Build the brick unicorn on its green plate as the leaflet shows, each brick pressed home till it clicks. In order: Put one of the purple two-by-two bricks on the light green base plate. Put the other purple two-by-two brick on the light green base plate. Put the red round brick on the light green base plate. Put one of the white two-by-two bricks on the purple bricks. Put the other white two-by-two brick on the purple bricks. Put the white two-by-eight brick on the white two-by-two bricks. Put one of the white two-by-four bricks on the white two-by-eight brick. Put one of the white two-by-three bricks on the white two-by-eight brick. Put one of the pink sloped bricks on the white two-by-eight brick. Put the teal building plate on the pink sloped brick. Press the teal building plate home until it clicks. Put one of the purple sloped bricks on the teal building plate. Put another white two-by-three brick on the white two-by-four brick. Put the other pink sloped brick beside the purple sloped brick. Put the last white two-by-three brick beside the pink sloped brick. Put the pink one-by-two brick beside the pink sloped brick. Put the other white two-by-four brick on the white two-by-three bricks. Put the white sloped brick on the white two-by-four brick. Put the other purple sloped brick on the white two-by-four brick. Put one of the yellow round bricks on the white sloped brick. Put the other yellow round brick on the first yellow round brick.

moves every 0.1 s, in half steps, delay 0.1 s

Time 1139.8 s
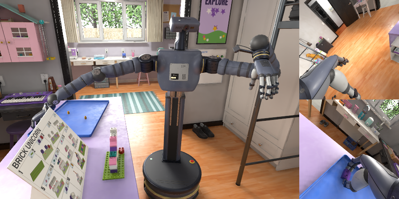C521 R328648493500600500403500474029t515523625i524567626m507567626r490540566l478539560e416568535 L618560431500600500509500600096t515512623i521394624m504394625r487393622l472396602e673555498

Rt501517496i499495498m499494497r500500498l501501498
Rt502526493i498491497m499491496r500500497
R500492500t502526492i498488496m500489495r500500497l501500497
R500480500i498487496m500487495r500500497l500500498
R499466502r500500497l500500498
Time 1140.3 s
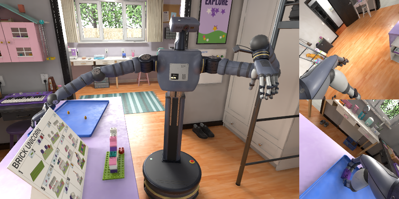C521 R328647493500600500404500474026t515525624i523566625m506566625r490540563l479540557e416567535 L617560431500600500509500600096t515512623i521394624m504394625r487393622l472396602e673555498

R502458501t502525492r500500497l500500498
R502464501r500501497l501501498
R500478500
Rr500501497l500501498
R500498500
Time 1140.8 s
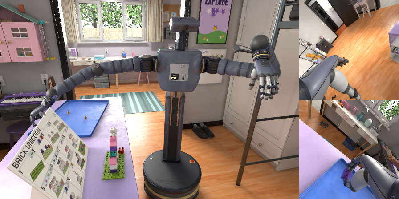C521 R328639493500600500404500474026t515525624i523566625m507566625r490541559l479541554e413560540 L618560431500600500509500600096t515512623i521394624m504394625r487393622l472396602e673555498

hold
Rr500501499l500501498
R502496501
R510484499501494498500
R521470497501486498500
